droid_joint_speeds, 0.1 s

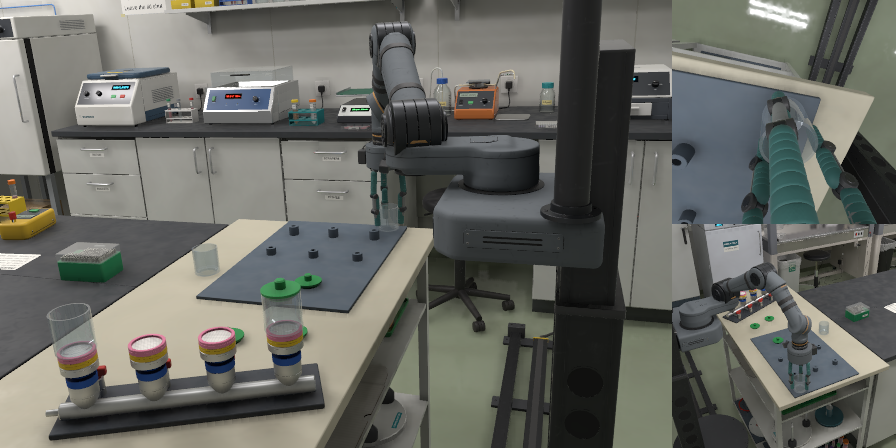R joints -6 74 54 84 -13 48 -46, 378 -390 41, 0 -1 -100, -57 -82 1, 55. Torso joints 771. Base. Camera -38 1190 564, 32 -90 -31, -95 -32 -6

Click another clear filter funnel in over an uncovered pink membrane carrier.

[0.01, -0.01, -0.08, 0.02, -0.02, 0.07, -0.02, 0.63, 0.000, 0.000, 0.000, 0.00]
